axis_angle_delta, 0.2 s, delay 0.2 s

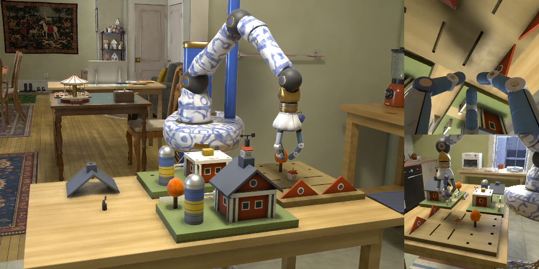R 461 321 118, -1 -1 -100, 94 35 -1, 20, tips 0 -19 145, 15 9 145, -15 9 145. Base. Camera 1902 88 488, -98 -3 -21, -3 100 2

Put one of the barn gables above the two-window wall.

position: 6.2 4.2 -3.0; rotation: 0.43 -0.45 0.78 0.9; gripper: 3.1; thumb: 0.0 -0.4 0.1; index: 0.5 0.3 0.2; middle: -0.5 0.3 0.2
base: 0.0 0.0 0.0
